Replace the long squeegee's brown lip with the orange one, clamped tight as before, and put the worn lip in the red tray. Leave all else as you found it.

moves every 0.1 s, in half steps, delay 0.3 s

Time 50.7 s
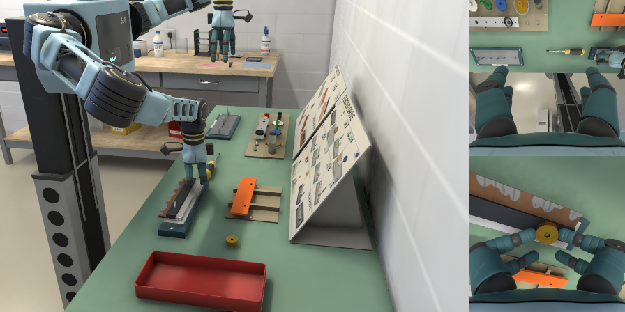C524 R474632497500600500482500598024t519480610i519521610m481519609r481481609e445549431 L493554570500600500482500402111t519566631i519434631m481434631r481566631e465514640

R481498517500352500500
R477498512500350500500
R475498508498350500500t500504498
R474498502500350500500e514470507
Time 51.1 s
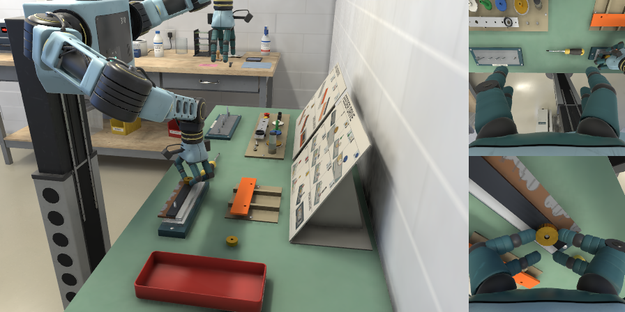C524 R473632499500600500434500575023t519481609i519520609m481516607r481484607e448547433 L493554570500600500482500402111t519566631i519434631m481434631r481566631e465514640

R474498498500348500500e512468505
R477498490500348500500e510462503
R477498486500348500500
R481498481498350500500
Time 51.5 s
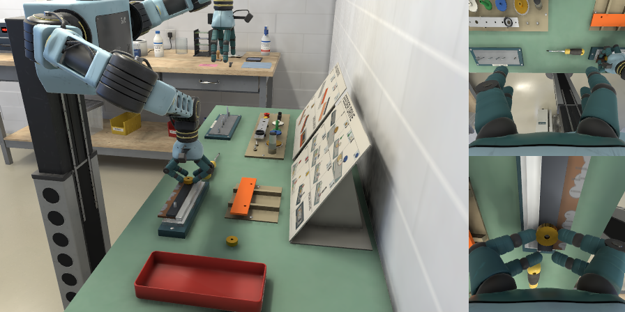C524 R469632500500600500400500495023t519481609i519520609m481514606r481486606e450543435 L493554570500600500482500402111t519566631i519434631m481434631r481566631e465514640

R486498479498350500500
R490498475498350500500e495478490
R496498476500348502500e487494483
R502498476500348502500e485498481
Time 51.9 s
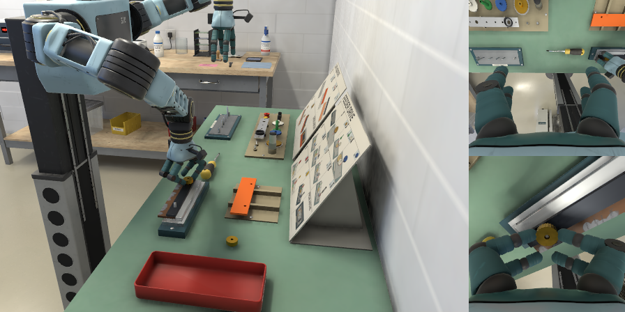C524 R466632499500600500442500419023t519481609i519520609m481514606r481486606e452537435 L493554570500600500482500402111t519566631i519434631m481434631r481566631e465514640

R506498476500348500500e483502481
R512498479500350500500e489498487
R515498481500350500500e489500487
R519498487500348500500e498496498
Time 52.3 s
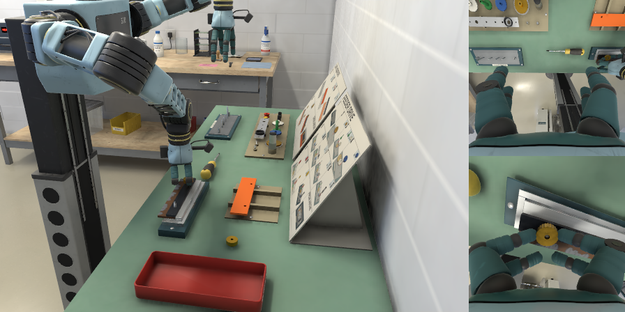C524 R465632495500600500527500404023t519481609i519520609m481514606r481486606e450534433 L493554570500600500482500402111t519566631i519434631m481434631r481566631e465514640

R521498492500348500500e504494504
R522498498500348500500e506498506
R522498502500348500500e509496511
R521498508500350500500
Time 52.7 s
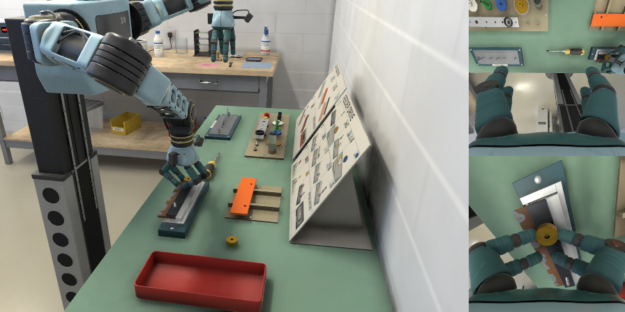C524 R468632492500600500592500461023t519481609i519520609m481514606r481486606e449534431 L493554570500600500482500402111t519566631i519434631m481434631r481566631e465514640

R517498511500356500500t500503499i500496498
R513498511500386500500t500501499i500499499
R507498509500424500500t500499500i500501500m500501500r500499500
R502498504500460500500t500497500i500503500m500503500r500497500
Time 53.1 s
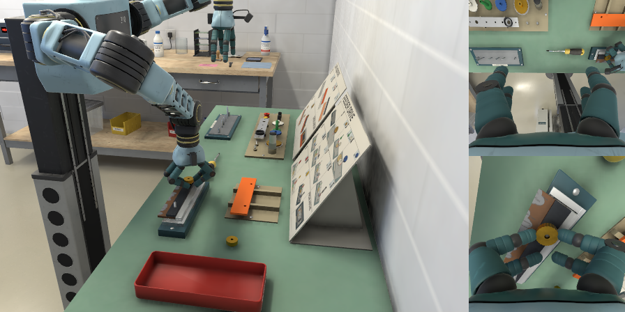C524 R472632492500600500588500548023t519481609i519520609m481514606r481486606e450533433 L493554570500600500482500402111t519566631i519434631m481434631r481566631e465513640

Rt500496500i500504500m500505500r500495500
Rm500504500r500496500
Ri500501500m500505501r500495501
Rm500505502r500495502
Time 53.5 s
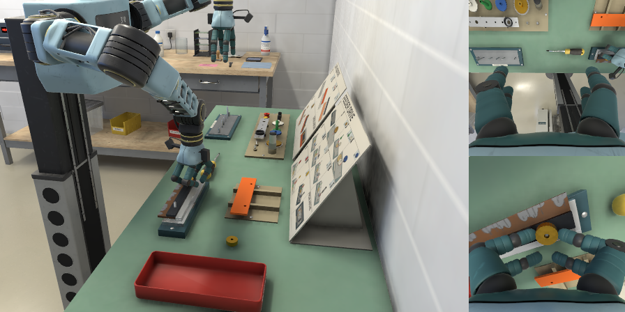C524 R474631493500600500550500586025t519479609i519521609m481515606r481485606e452531435 L493554570500600500482500402111t519566631i519434631m481434631r481566631e465513640

hold
Rm500503502r500497502
hold
hold
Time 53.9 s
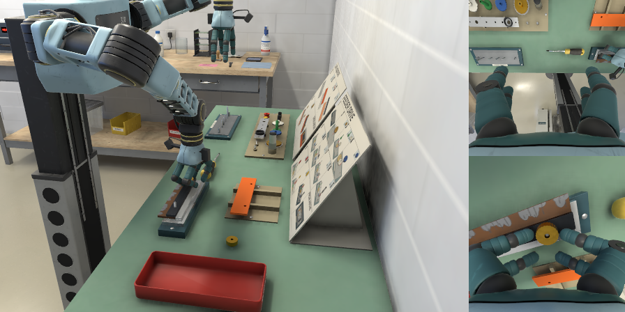C524 R473631493500600500549500587031t519476609i519524609m481520607r481480607e452531435 L493554570500600500482500402111t519566631i519434631m481434631r481566631e465513640

hold
R496500498500516500500
R494502494500538500500
R489502491500580500500
R483500487500614500500
R479500488500638500500e480518476
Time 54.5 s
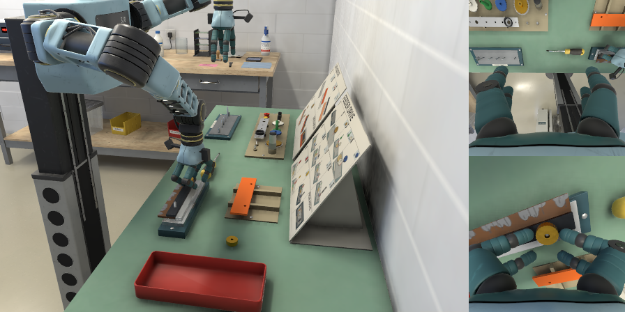C524 R473631493500600500550500586031t519476609i519524609m481523609r481477609e452531435 L493554570500600500482500402111t519566631i519434631m481434631r481566631e465513640

R477498490500648500500e478520476
R474500496500652498500e479524480
R474500502500652498500e481528485
R475500508500652500500e485528489
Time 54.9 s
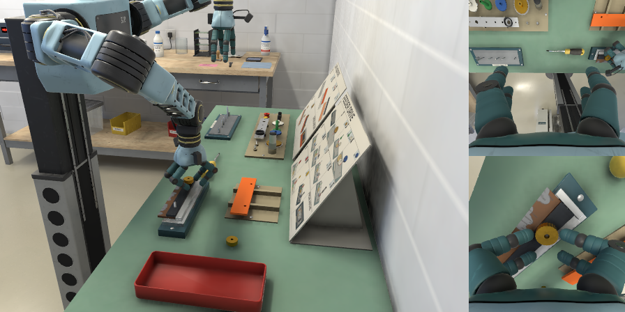C524 R471632492500600500589500545031t519476609i519524609m481523609r481477609e450534432 L493554570500600500482500402111t519566631i519434631m481434631r481566631e465513640

R477500512500650500500
R481500517500650500500
R485500519500652498500
R490498523500652498500
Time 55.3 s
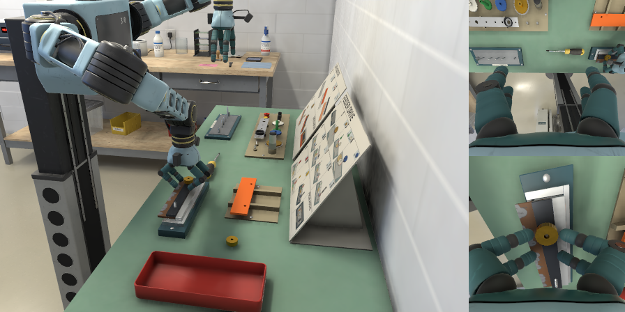C524 R467632491500600500591500458031t519476609i519524609m481523609r481477609e446538429 L493554570500600500482500402111t519566631i519434631m481434631r481566631e465514640

R496498524500652498500
R500500524500650500500e497536510
R504500522500650500500e499532512
R510500521500650500500e499530512
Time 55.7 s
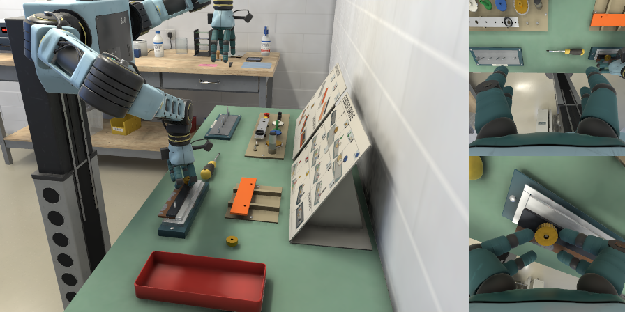C524 R465632495500600500523500403031t519476609i519524609m481523609r481477609e444544428 L493554570500600500482500402111t519566631i519434631m481434631r481566631e465514640

R515500517500652498500e497532512
R517500511500652498500e493532510
R520500507500652498500e491532507
R522498502500650500500e490530505
